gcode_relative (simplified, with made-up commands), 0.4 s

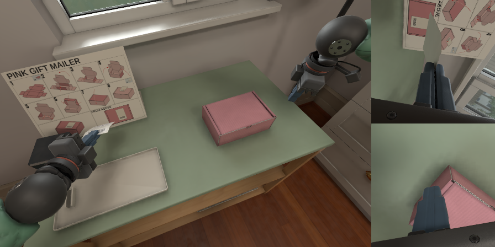R 796 -263 162, 8 1 -100, -82 57 -6, 0. L 810 388 178, 89 -22 -40, 41 2 91, 0. Base. Camera 482 161 579, 59 -9 -80, -23 -97 -6

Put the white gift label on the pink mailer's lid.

T1 G91 G1 X0.0 Y0.0 Z0.0 A0.0 B0.0 C0.0 S0.3
T2 G91 G1 X4.2 Y-107.3 Z5.0 A0.0 B0.0 C0.6 S0.3
